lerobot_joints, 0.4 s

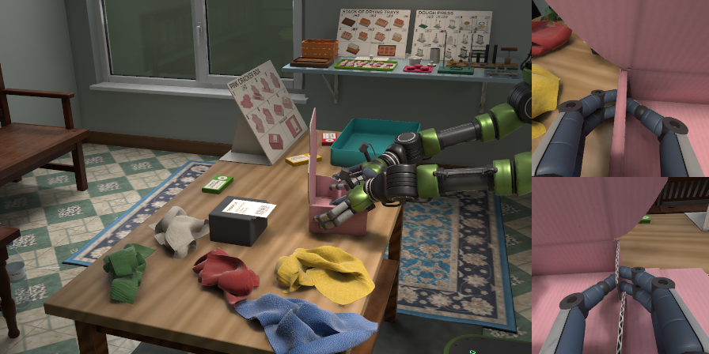R joints -10 -3 75 82 -38 12, 571 -67 826, 91 11 -39, 12 -99 0, 0, tips 0 -9 144, 12 5 145, -12 4 145. L joints -5 -3 81 55 -36 44, 581 146 820, 82 11 -56, 9 -99 -6, 3, tips 0 12 142, 12 -9 143, -12 -8 143. Torso joints 668. Base. Camera 409 1473 1466, 21 -91 -37, -98 -22 -2
{"right_j1.pos": -10.0, "right_j2.pos": -3.1, "right_j3.pos": 75.3, "right_j4.pos": 82.3, "right_j5.pos": -37.5, "right_j6.pos": 12.0, "right_grip.pos": 0, "right_thumb_x.pos": 0.0, "right_thumb_y.pos": -9.1, "right_thumb_z.pos": 144.5, "right_index_x.pos": 11.5, "right_index_y.pos": 4.8, "right_index_z.pos": 145.5, "right_middle_x.pos": -11.5, "right_middle_y.pos": 4.2, "right_middle_z.pos": 144.5, "left_j1.pos": -5.3, "left_j2.pos": -3.0, "left_j3.pos": 81.5, "left_j4.pos": 54.9, "left_j5.pos": -36.4, "left_j6.pos": 44.5, "left_grip.pos": 3, "left_thumb_x.pos": 0.0, "left_thumb_y.pos": 12.0, "left_thumb_z.pos": 141.7, "left_index_x.pos": 11.5, "left_index_y.pos": -9.0, "left_index_z.pos": 143.5, "left_middle_x.pos": -11.5, "left_middle_y.pos": -7.7, "left_middle_z.pos": 142.7, "t1.pos": 668.3, "forward.pos": 0.0, "left.pos": 0.0, "turn_left.pos": 0.0}

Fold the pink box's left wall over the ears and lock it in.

{"right_j1.pos": -11.1, "right_j2.pos": 2.1, "right_j3.pos": 68.7, "right_j4.pos": 82.8, "right_j5.pos": -42.2, "right_j6.pos": 9.0, "right_grip.pos": 0, "right_thumb_x.pos": 0.0, "right_thumb_y.pos": 20.8, "right_thumb_z.pos": 124.7, "right_index_x.pos": 11.5, "right_index_y.pos": -19.8, "right_index_z.pos": 132.0, "right_middle_x.pos": -11.5, "right_middle_y.pos": -16.0, "right_middle_z.pos": 133.0, "left_j1.pos": -3.5, "left_j2.pos": -5.1, "left_j3.pos": 81.0, "left_j4.pos": 59.9, "left_j5.pos": -30.5, "left_j6.pos": 39.6, "left_grip.pos": 0, "left_thumb_x.pos": 0.0, "left_thumb_y.pos": -9.4, "left_thumb_z.pos": 129.2, "left_index_x.pos": 11.5, "left_index_y.pos": 8.5, "left_index_z.pos": 135.0, "left_middle_x.pos": -11.5, "left_middle_y.pos": 8.0, "left_middle_z.pos": 136.0, "t1.pos": 667.5, "forward.pos": 0.1, "left.pos": 0.0, "turn_left.pos": 0.0}
